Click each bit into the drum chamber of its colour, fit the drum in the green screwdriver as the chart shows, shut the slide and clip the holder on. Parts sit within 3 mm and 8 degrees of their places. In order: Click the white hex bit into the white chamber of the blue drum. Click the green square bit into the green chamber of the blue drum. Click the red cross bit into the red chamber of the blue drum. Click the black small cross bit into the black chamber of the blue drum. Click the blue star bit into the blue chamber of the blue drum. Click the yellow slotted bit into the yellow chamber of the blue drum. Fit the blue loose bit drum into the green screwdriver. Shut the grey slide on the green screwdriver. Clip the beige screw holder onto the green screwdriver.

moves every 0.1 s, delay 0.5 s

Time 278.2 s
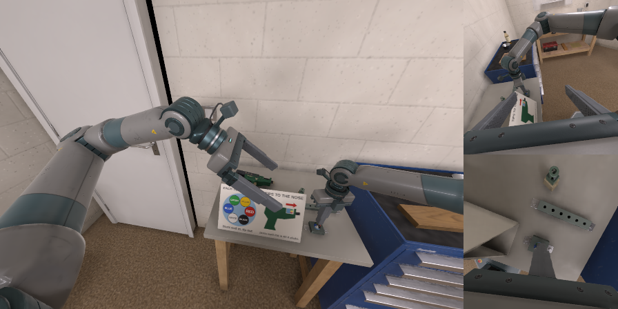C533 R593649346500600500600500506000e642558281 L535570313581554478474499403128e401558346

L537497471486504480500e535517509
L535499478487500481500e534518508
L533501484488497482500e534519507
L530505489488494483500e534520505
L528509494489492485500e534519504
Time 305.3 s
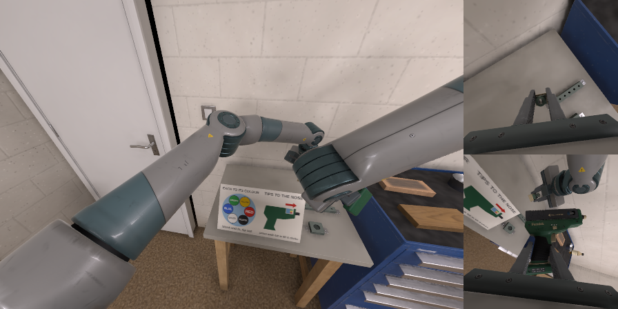C533 R576581327563561547558422524042e598488284 L583621390523596518580492441028e488541344

R478489503495486485500 L451443486482511495500
R478489503496486486500 L451442486482511495500
R479490504496486486500 L451442486482511495500
R481491503496488488500 L451442486482510494500e482489501
R485492502497491490500 L454441485482510494500e487488498
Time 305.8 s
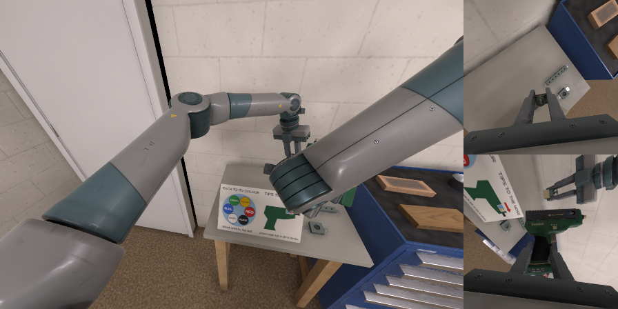C533 R568578329564553555535415540042e586485287 L565598385531595493571472435028e467533350

L465441477484509495500
R496496499500497497500 L479443467487508496500
L496454463491506498500
L508467465
L510482475
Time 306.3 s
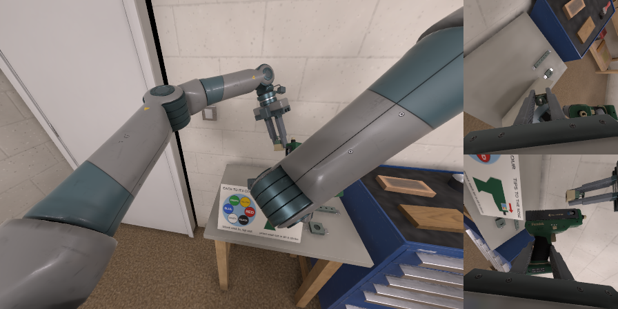C533 R560574331562545564509415551042e576483287 L546575380535587466559451435028e455529350

hold
hold
hold
R499498499
hold
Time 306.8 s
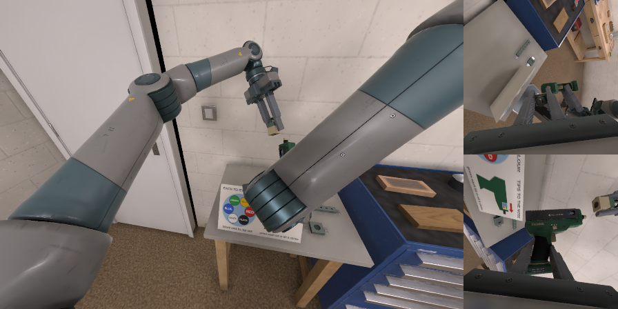C533 R558573331562543566504415553042e574482287 L541556369535580451551440438028e453523349

hold
hold
hold
hold
R501498498 L502499498
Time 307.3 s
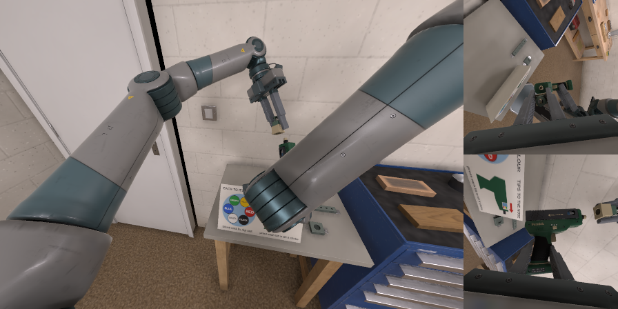C533 R558573331562544565504415553042e574482287 L542555367536579451551439439028e453523349

hold
L502499497
R501498498
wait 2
L506502500500501499500
L512505501500501498500
L518508502500502497500
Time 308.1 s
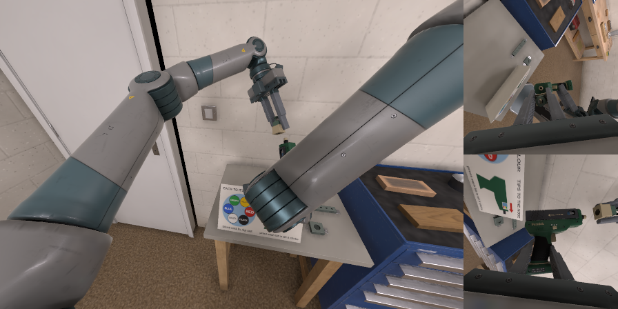C533 R558573331562544565504415553042e575482287 L542555367535579451551439439028e454523349

L520510501500502497500
L515511496500502497500
L509512491
L503511488
L501509489
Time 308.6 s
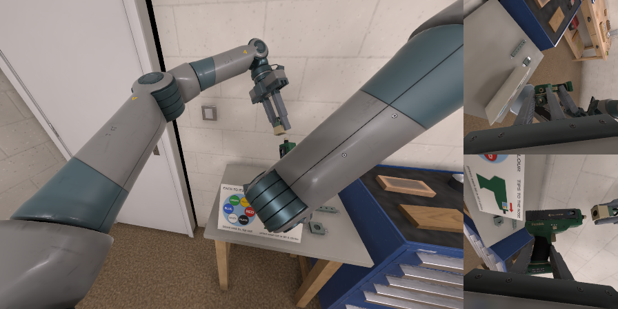C533 R558573331562543565504415553042e575482287 L545556368536579450549438438028e457524349

L500505492
hold
L501501496
hold
hold
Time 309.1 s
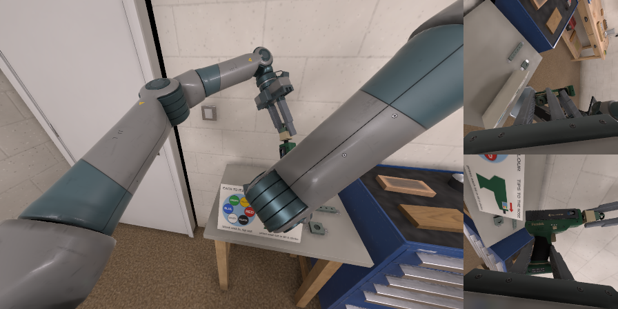C533 R558573331562544565504415553042e575482287 L549561366537578450546437437028e457527350

hold
R499496502503501501500 L500502494
R499495503505501502500 L501504491
R499494505506502503500 L502505489
R499492506507502503500 L502506488
R499491507509502503500 L503506487
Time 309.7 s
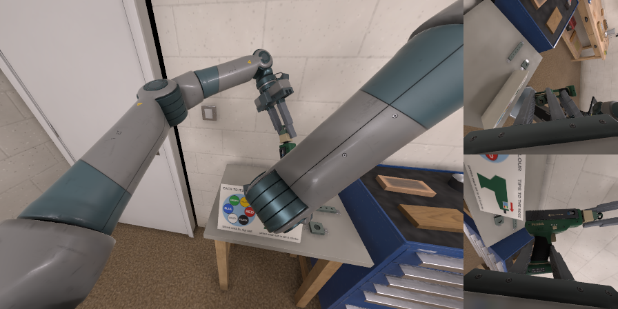C533 R558574330562544565504415553042e575482287 L549561365538578450546437437028e456527350

R499491508509502503500 L503507487
R499490509510503503500 L503507486
L503508486
R498489510509503503500
R499490509e498500500
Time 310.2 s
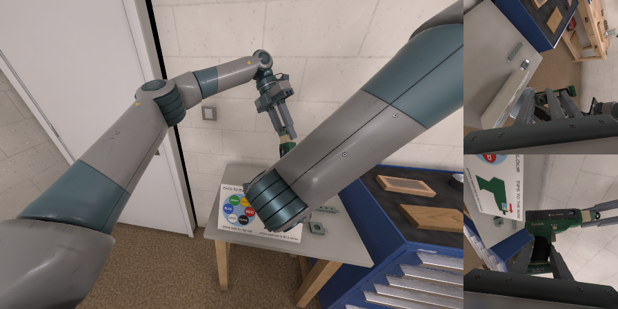C533 R558573331561544566505415552042e575482287 L549562364538578451546438437028e455527350

R500492506506501501500e499500500 L503506490
R501495502503500499500 L502503494
R501497500501499498500 L501502496
R501499498500499498500 L501501498
R501499498500498498500 L500500499
